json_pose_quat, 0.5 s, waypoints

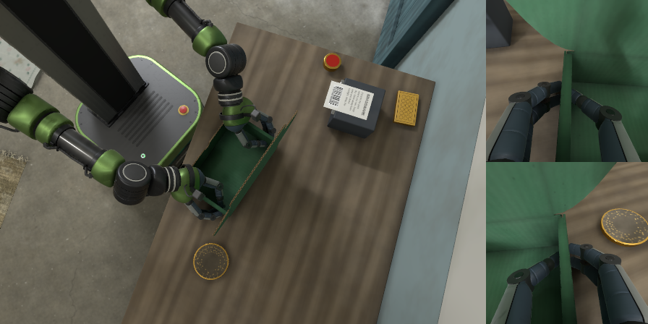R 610 -110 28, 75 2 -66, 5 -100 2, 4, tips 0 -12 143, 12 9 146, -12 9 146. L 592 108 28, 74 6 -67, 6 -100 -2, 4, tips 0 8 144, 12 -14 146, -12 -13 145. Base. Camera 710 -117 929, -14 15 -98, 78 63 -1
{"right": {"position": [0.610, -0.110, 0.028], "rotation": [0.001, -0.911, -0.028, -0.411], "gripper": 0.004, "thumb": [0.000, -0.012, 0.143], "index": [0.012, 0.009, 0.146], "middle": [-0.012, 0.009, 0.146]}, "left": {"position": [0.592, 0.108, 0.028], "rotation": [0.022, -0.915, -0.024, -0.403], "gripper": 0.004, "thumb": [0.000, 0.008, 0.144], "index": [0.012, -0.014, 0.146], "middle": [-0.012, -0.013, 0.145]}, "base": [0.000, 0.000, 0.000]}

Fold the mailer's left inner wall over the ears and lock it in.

{"right": {"position": [0.608, -0.109, 0.023], "rotation": [0.006, -0.908, -0.031, -0.418], "gripper": 0.000, "thumb": [0.000, 0.004, 0.136], "index": [0.012, -0.005, 0.139], "middle": [-0.012, -0.005, 0.140]}, "left": {"position": [0.593, 0.108, 0.018], "rotation": [0.028, -0.898, -0.025, -0.439], "gripper": 0.000, "thumb": [0.000, -0.007, 0.137], "index": [0.012, -0.003, 0.142], "middle": [-0.012, -0.003, 0.142]}}
